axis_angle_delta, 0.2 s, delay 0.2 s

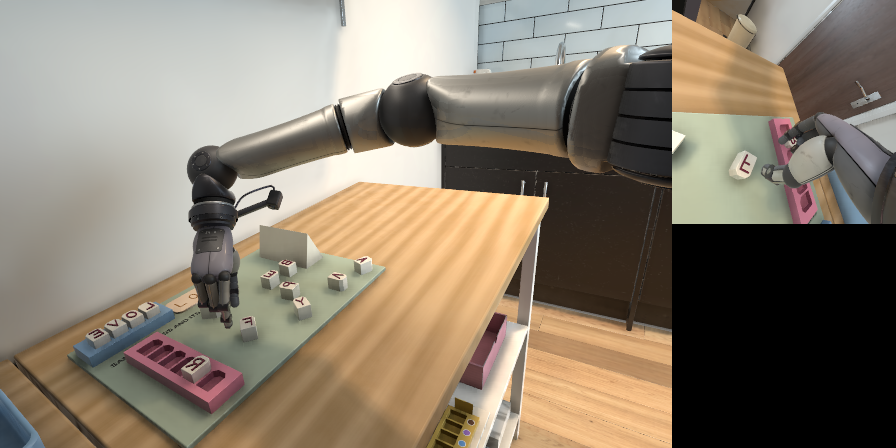R 473 -395 68, 0 0 -100, 13 99 0, 22, tips 12 16 104, 13 63 105, 5 37 61, -8 34 55. Base. Camera 382 78 354, -13 -92 -36, -98 17 -10

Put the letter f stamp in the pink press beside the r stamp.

position: -1.5 -2.0 -1.0; rotation: 0.01 0.00 1.00 13.3; gripper: 2.2; thumb: 0.0 0.1 0.0; index: 0.0 0.0 0.0; middle: 0.0 0.0 0.1; ring: 0.0 0.0 0.0
base: 0.0 0.0 0.0
